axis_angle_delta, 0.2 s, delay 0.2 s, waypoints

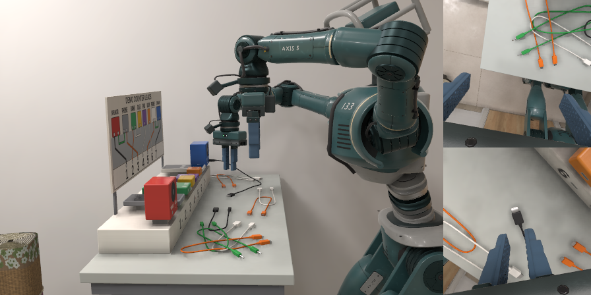R 462 -222 104, 2 3 -100, 83 -56 0, 20. L 362 319 244, 0 0 -100, 0 -100 0, 110. Base. Camera 334 1325 392, 10 -98 -14, -100 -9 -3

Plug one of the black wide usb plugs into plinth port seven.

right position: -0.2 -0.5 -4.7; rotation: 0.76 -0.49 0.42 7.8; gripper: 2.7
left position: 0.0 0.0 0.0
base: 0.0 0.0 0.0
